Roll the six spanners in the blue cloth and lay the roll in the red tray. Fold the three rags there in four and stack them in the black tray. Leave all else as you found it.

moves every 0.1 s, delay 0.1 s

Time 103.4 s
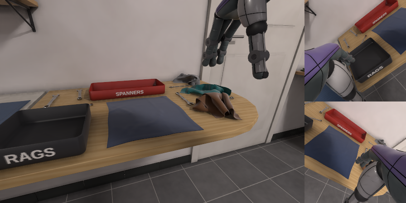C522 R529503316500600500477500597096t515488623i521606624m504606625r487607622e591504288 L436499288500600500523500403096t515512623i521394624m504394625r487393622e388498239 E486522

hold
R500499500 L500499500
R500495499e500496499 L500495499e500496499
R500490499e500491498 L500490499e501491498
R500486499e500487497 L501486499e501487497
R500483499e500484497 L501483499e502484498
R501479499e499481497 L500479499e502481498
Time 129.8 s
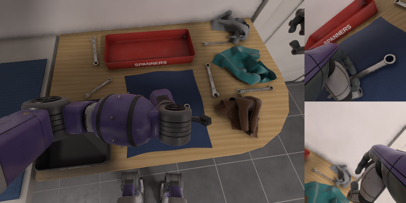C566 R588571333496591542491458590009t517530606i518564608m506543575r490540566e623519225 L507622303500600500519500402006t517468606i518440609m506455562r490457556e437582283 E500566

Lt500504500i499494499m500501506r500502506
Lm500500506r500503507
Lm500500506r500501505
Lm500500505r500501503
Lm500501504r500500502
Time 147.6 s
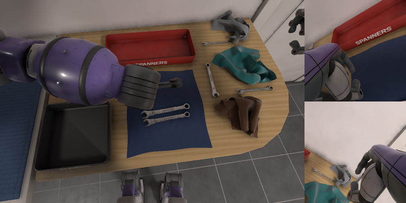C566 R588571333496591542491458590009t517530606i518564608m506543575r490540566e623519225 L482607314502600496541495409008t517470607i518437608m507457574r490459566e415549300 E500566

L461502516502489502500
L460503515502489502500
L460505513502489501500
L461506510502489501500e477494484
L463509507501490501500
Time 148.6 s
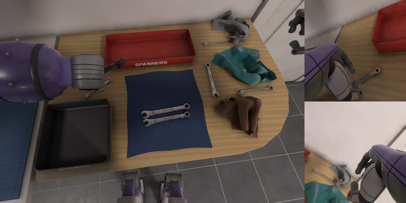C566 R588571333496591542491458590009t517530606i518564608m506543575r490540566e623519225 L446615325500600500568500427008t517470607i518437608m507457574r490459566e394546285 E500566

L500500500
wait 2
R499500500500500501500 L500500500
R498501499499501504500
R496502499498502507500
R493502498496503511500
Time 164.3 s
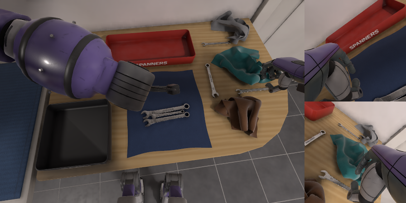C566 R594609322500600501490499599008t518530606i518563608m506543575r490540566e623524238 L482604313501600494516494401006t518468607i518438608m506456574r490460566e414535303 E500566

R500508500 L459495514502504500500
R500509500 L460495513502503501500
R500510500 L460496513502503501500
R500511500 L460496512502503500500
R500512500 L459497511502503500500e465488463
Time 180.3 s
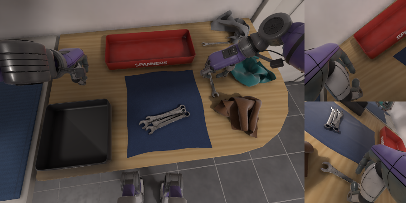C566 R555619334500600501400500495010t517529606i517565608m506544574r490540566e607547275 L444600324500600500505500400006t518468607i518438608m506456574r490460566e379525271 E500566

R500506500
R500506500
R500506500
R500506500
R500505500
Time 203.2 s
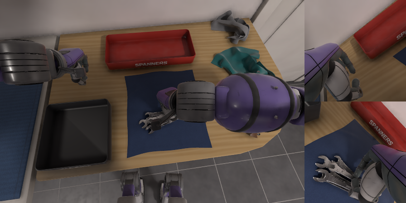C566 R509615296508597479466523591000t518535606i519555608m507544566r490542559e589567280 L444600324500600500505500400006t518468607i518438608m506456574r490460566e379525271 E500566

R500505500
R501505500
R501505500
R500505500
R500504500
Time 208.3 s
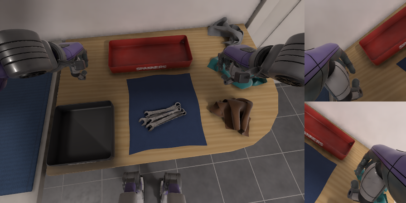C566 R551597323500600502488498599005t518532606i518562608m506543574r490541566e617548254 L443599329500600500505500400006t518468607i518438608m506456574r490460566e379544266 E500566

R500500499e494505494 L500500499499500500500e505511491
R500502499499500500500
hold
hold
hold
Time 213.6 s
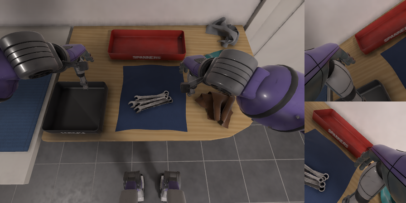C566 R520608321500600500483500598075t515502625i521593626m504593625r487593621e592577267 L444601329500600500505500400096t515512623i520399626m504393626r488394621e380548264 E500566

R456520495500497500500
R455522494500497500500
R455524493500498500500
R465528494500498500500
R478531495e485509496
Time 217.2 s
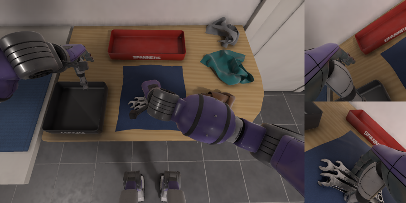C566 R494634318499600502477498597041t515511624i521569626m504567625r488566621e571589267 L444601329500600500505500400096t515512623i520399626m504393626r488394621e380548264 E500566

Rt500505500i500498500m500501500
Rt500511499i500498499m500501499
Rt501513499i500497498m500500499
Rt501512499i500494498m500497499r500499500
Rt501510499i500492498m500496499r500498499
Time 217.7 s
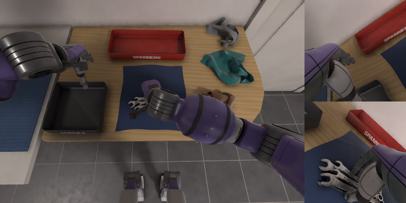C566 R494634318499600502477498597039t515515624i521570625m504568625r488565622e571589267 L444601329500600500505500400096t515512623i520399626m504393626r488394621e380548264 E500566

Ri500492499m500496500
Rt500510499m500497500
Ri500493499r500499500
hold
hold
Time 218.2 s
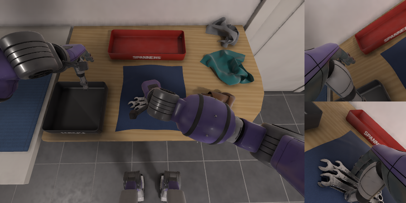C566 R494633318499600502477498597038t515514624i521569626m504567625r487564621e571589267 L444601329500600500505500400096t515512623i520399626m504393626r488394621e380548264 E500566

hold
hold
hold
hold
hold
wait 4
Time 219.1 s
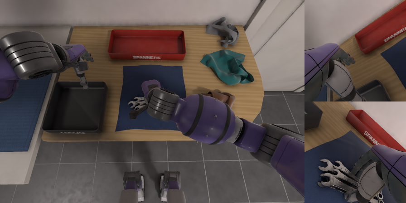C566 R494633318499600502477498597038t515514624i521569626m504567625r487564621e571589267 L444601329500600500505500400096t515512623i520399626m504393626r488394621e380548264 E500566

hold
Ri499493498
hold
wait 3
Ri500494499
hold
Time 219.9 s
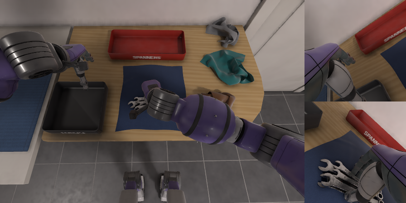C566 R494633318499600502477498597038t515514624i521569625m504567625r487564621e571589267 L444601329500600500505500400096t515512623i520399626m504393626r488394621e380548264 E500566

hold
hold
hold
hold
hold
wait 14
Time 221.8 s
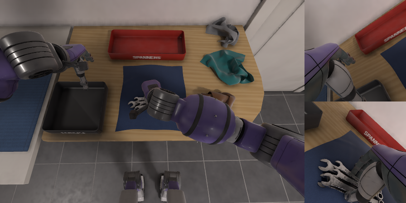C566 R494633318499600502477498597038t515514624i521569626m504567625r487564621e571589267 L444601329500600500505500400096t515512623i520399626m504393626r488394621e380548264 E500566

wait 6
R501500500500501500500
R501500500500502500500
R501500500500504500500
R501500500500507500500
R502500500500508500500
R502500499500508500500
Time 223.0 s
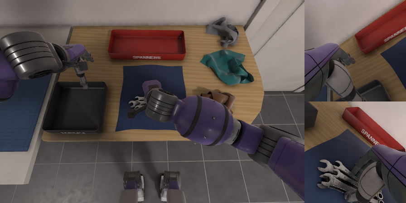C566 R495633318500600502487498599038t515514624i521569626m504567625r487564621e570591265 L444601329500600500505500400096t515512623i520399626m504393626r488394621e380548264 E500566

R502500499500508500500
R502499499500508500500m500497499
R502499500500508500500
R501500500500508500500
R501500500500507499500
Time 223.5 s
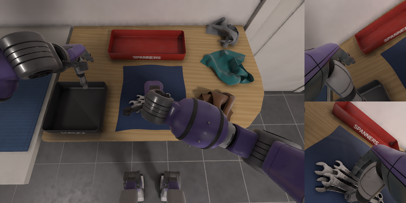C566 R496633317500600502502498600038t515514624i521569626m504567625r487564621e566593263 L443601329500600500505500400096t515512623i520399626m504393626r488394621e380548264 E500566

R501500499500506500500
hold
R500499500500501500500
hold
hold
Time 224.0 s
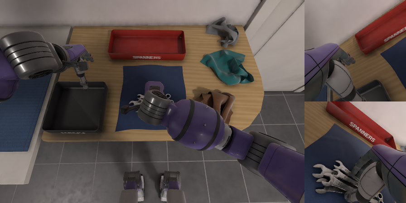C566 R496633317500600502506498600038t515514624i521569626m504567625r487564621e565593263 L444601329500600500505500400096t515512623i520399626m504393626r488394621e380548264 E500566

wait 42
Rt500507499i500495499m500498499
Rt500502500i500499500m500499500
Rt500499500i500501500m500501500r500501500
Rt500499500i500502500m500502500r500502500
Rt500498500i500502500m500502500r500503500
Rt500498500i500503500m500503500r500503500
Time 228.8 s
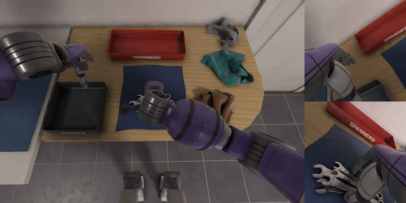C566 R496633317500600502506498600043t515512624i521571626m504569625r487566621e565593263 L444601329500600500505500400096t515512623i520399626m504393626r488394621e380548264 E500566

Rt500495500i500509500m500510500r500510500
Rt500491500i500514500m500516500r500517500
Rt500487500i500517500m500519500r500522500
Rt500489500i500513500m500515500r500517500
Rt500495500r500510500
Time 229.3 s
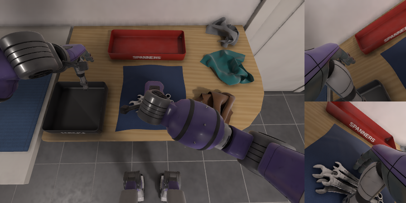C566 R496633317500600502506498600079t515497624i521592626m504592626r487591622e565593263 L444601329500600500505500400096t515512623i520399626m504393626r488394621e380548264 E500566

Rt500501500
Rt500503500
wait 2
Rt500499500i500502500m500502500r500502500 Lt500498501i501497500m500503500r500502500
R500497500t500498500 L500502500500503498500t500499501i501497499m500502500
R500494500e502498504 L500504499500506496500
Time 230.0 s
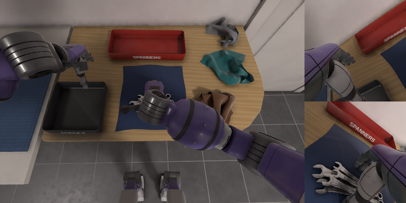C566 R496633317500600502506498600080t515499624i521594626m504595626r487595622e565593263 L444602329501600500503500400096t515511624i521397625m504395625r488395621e380548264 E500566

R500490500 L501507498500510493500
R501489500 L502509496500512491500
R502490500500498501500 L504510495500512491500
R505493500500496502500 L508511494500510492500
R518495501499493505500 L519513491
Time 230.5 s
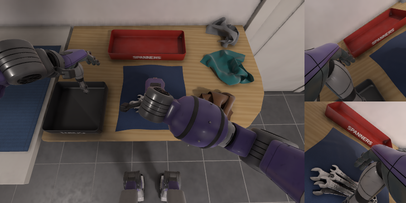C566 R497628317499600502503498600082t515498624i521595626m504595625r487595622e567592264 L446606327514599498484500401096t515511623i521396625m504395625r488396621e377544258 E500566

R532497502499490508500 L530516488500502498500
R538498502499488509500e557476489 L538517486
R534498501499488508500e551473491 L541517486
R521498501499492506500 L543518486
R508500501 L542519487
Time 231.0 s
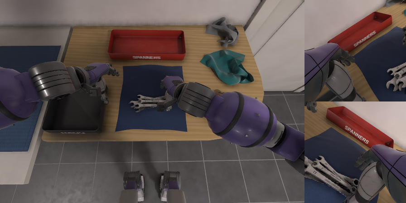C566 R512627318486599499485499599082t515498624i521595626m504595625r487595622e590582259 L465615320516599498482501402096t515511623i521396625m504395625r488396621e385559263 E500566

R501501501500499501500 L542519488e529534513
L539519490e529530511
R500502500 L531522492e525525506
R500505500 L521525494
R500512499 L510524497
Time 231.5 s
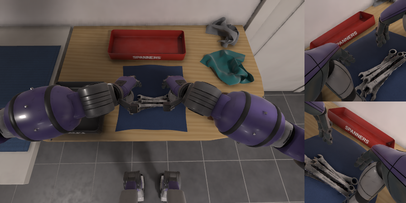C566 R512628318485599498484499599082t515498624i521595626m504595625r487595622e591581259 L483627315516599498482500402096t515511623i521396625m504395625r488396621e399574267 E500566

R500517500 L503521499
R500513500 L500513500
hold
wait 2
L499501500
R500501500
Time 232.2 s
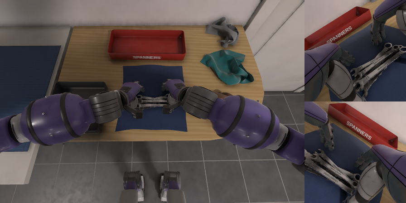C566 R512632318485599498484499599082t515498624i521595626m504595625r487595622e590582258 L484632315516599498482501402096t515511623i521396625m504395625r488396621e400576266 E500566

R500502500 L500502500
R500503500 L500502500
L500502500
hold
hold
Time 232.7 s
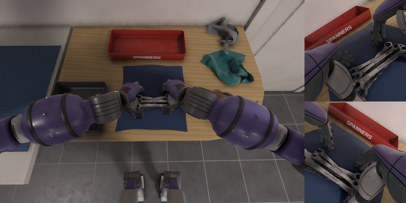C566 R512633318485599498484499599082t515498624i521595626m504595625r487595622e590583257 L484633315516599498482500402096t515511623i521396625m504395625r488396621e401576265 E500566

hold
Rt500505500i500497500m500495500r500495500 Lt500490501i500508501m500505500r500507500
R500500499t500511500i500491500m500489500r500489500 L500500501t500484501i500514501m500511500r500512500
Rt500511500i500491500m500488500r500488500 L500500502t500485501i500513500m500512500r500513500
Rt500511500i500491500m500488500r500488500 Lt500488500i500510500m500512500r500513500
R500500499t500510500i500491500m500488500r500488500 L501500501t500499500i500511500m500512500r500513500
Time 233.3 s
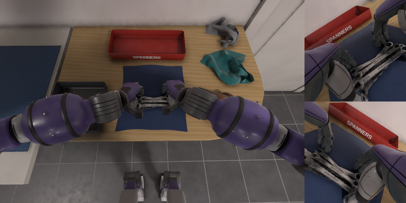C566 R512633318485599498484499599058t515510625i521585626m504582626r487582622e590583257 L483633315516599498482500402069t515494624i521412626m504409625r488411621e401576266 E500566

Rt500510500i500491500m500488500r500488500 L501500501i500511500m500512500r500512500
Rt500509500i500489500m500501500r500495500 L500500501i500511500m500512500r500511500
Rt500500499i500499499m500499499r500498500 L500500501i500505500m500511500r500505500
R499500499t501504499i500500499m500497498 L500500501t500499500m500501500r500504500
Rt501507499i500499499m500493498 L500501501t500494500i500501499m500499499
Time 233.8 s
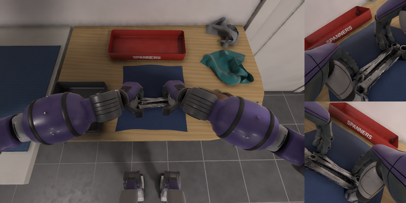C566 R512633317485599498484499599045t515516624i521575625m504577625r487572622e590583257 L484633316516599498482501402058t515497624i521425626m504424626r488425621e401577266 E500566

R500500499t501510499i500496499 L500501501t500488500i500504499m500500499
R500500499t501512498i500494499m500492499r500499500 L500500501t501488500
Rm501491499r500497500 L500500502t501487499i499507499m500505499r500503500
Rt500508499i500495500m500494500r500495500 Lt501488499i500508499m500506499r499500500
Rt500508499i500496500m500494499r500495500 Lt500490499i500508499m500507500r500506500
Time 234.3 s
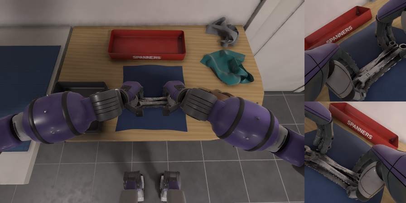C566 R512633317485599498484499599029t515525623i521568624m504571625r487568622e590583257 L484633317516599498482500402037t515482624i521432624m504428624r487428621e401576266 E500566

Ri500496500m500493499r500496500 Lm500504500
Rt501509498i500496499m501492498r500497500
Rt501510498r500497500
Rt499500501i500504501m500499500r500505500 Lt500497501i500495501m500499501r500494500
Lt500496501i500494501m500498501
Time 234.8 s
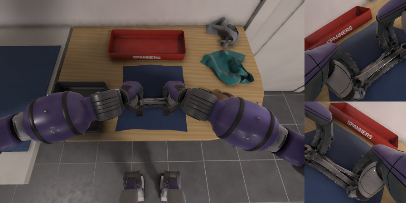C566 R512633317485599498484499599029t516524624i521566624m504570625r487565622e590583257 L484633317516599498482500402036t515481624i521432625m504429625r488432621e401576266 E500566

Ri500505502 Lt500496500i500493501
Ri500501500 Lt500496500i500497500
Li500501500
Rt499501500m500498500
Rm500498499 Lt500496499
hold
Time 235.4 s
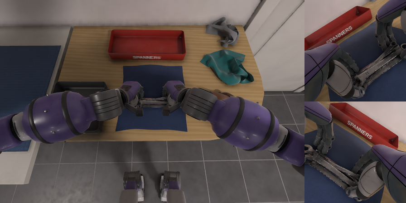C566 R512633317485599498484499599031t515523625i521570625m504570626r487570622e590583257 L484633317516599497482500402037t515480625i521428626m504427626r488427621e401576266 E500566

R500501500 L500500501m500501499
R500500500 L500499501
R500499500t499502499m501499500
L500498500
Rt499502499 Lm500503500
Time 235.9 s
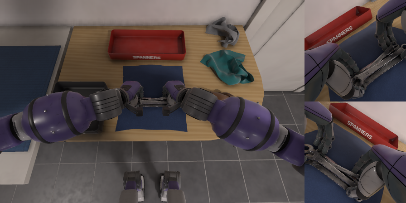C566 R512633317485599498484499599031t515524625i521570625m504570625r487570622e590583257 L484633317516599497482500402037t515478624i521428626m504426625r488427621e401576266 E500566

hold
Lt501500500
Rt500502500 Lt500502500
Rt500498500i500504500m500503500r500504500 Lt500505500i500497500m499499499r500497500
R500499500t500491500i500509500m499510499r500510500 Lt500510500i500492500m499492499r500492500
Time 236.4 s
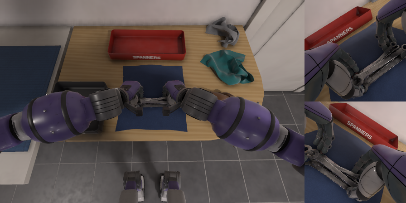C566 R512633317485599498484499599032t514523624i521571625m505570625r487571622e590583257 L484632317516599498482501402036t515479624i521427626m504428625r488427621e401576266 E500566

R500498500t500490500i500509500m499511499 L500499500t500510500i500491500m500490500r500491500
R500497500t501493500m500506500 L500497500
R500495500 L500495500r500497500
R500491500 L500491500i500499500
R500488500 L500488500
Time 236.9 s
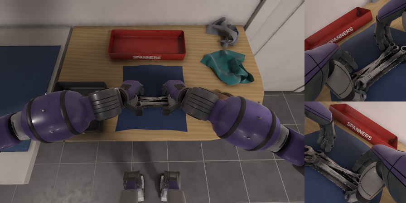C566 R512631317485599498484499599050t515514624i521579625m504580625r487580622e590582257 L484631317516599498482501402055t515488624i521418626m504418625r488418621e401576267 E500566

R500485500 L500485500
R501486500 L500486500
R500491500 L500491501
R500497500 L500497500
hold
